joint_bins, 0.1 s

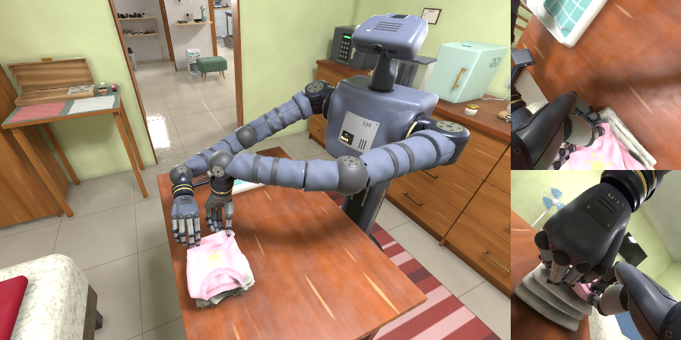R joints 63 22 -51 46 123 -55 -85, 720 -80 87, 29 54 -79, 20 77 60, 1, tips 17 38 125, 23 54 126, 6 53 128, -12 47 121, -28 49 109. L joints 88 -11 -88 40 83 -84 -59, 625 -54 87, 29 54 -79, 20 78 60, 0, tips 15 -35 125, 21 -51 126, 1 -50 125, -13 -47 121, -28 -49 109. Torso joints 572. Base. Camera 858 382 679, -49 -63 -60, -79 62 0

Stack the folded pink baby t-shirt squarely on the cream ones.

129 127 128 125 129 124 126 0 128 128 128 128 128 128 128 128 128 128 128 128 128 128 128 128 127 128 128 128 128 132 0 128 128 128 128 128 128 128 128 128 128 128 128 128 128 128 128 128 128 128
